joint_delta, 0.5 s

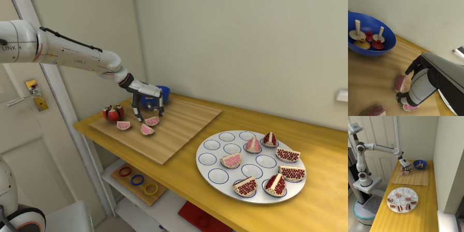R joints -44 7 106 -52 55 55, 536 337 60, -1 -1 -100, 100 -8 -1, 47, tips 21 19 177, 21 114 178, 9 62 105, -14 58 93, -31 56 85. Torso joints 333. Base. Camera 282 -365 452, 41 77 -48, 86 -51 -9

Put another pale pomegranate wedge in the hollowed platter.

R500507514493479527490t500508500i500491500m500500498r500500498l501500498 B500500500
